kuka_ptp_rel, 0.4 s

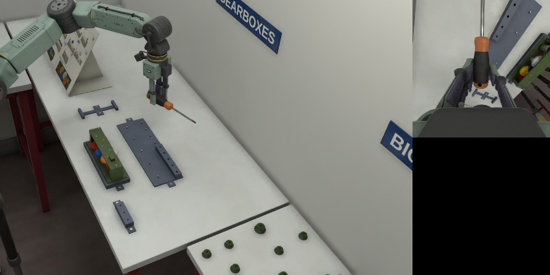R joints -6 110 82 88 -110 -97 1, 628 -357 978, 0 -3 -100, -100 -8 0, 31. Torso joints 613. Base. Camera -321 -1193 1921, 63 41 -66, 61 -79 9

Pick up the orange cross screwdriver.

PTP_REL {A1 11.31, A2 0.89, A3 1.99, A4 -7.20, A5 1.38, A6 -7.30, A7 12.09}
GRIP(0.0)
